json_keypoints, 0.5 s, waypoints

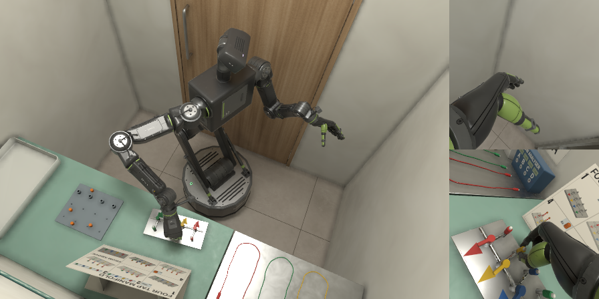R 343 -558 62, 0 0 -100, 87 -48 0, 1, tips 15 35 124, 17 59 125, 7 45 63, -10 42 57, -22 41 51. L 522 278 183, 82 -30 -49, -29 -95 9, 96, tips 15 12 123, 21 -106 124, 4 -106 125, -13 -107 122, -28 -104 102. Base. Camera 757 -723 1542, -35 36 -86, 68 73 3
{"right": {"points": [342.3, -557.9, 181.8, 333.4, -552.7, 61.8, 352.0, -563.0, 61.9], "thumb": [14.6, 35.5, 123.9], "index": [16.6, 58.6, 125.2], "middle": [6.7, 44.9, 63.0], "ring": [-10.3, 42.0, 56.7], "little": [-21.7, 41.2, 51.2]}, "left": {"points": [423.5, 313.7, 242.4, 504.9, 222.9, 188.4, 538.4, 333.5, 177.7], "thumb": [15.0, 12.0, 123.1], "index": [21.1, -105.7, 124.2], "middle": [4.0, -106.2, 125.3], "ring": [-12.6, -106.9, 121.5], "little": [-28.2, -104.4, 102.2]}, "base": [0.0, 0.0, 0.000]}

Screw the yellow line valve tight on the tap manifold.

{"right": {"points": [343.2, -558.2, 181.8, 342.4, -549.5, 61.7, 344.5, -569.4, 61.9], "thumb": [17.0, 50.9, 117.9], "index": [18.5, 43.0, 118.7], "middle": [6.6, 45.0, 63.0], "ring": [-10.2, 42.8, 55.8], "little": [-21.4, 41.6, 50.7]}, "left": {"points": [423.6, 313.6, 242.7, 505.0, 222.9, 188.7, 538.5, 333.4, 178.2]}, "base": [0.1, 0.0, 0.000]}
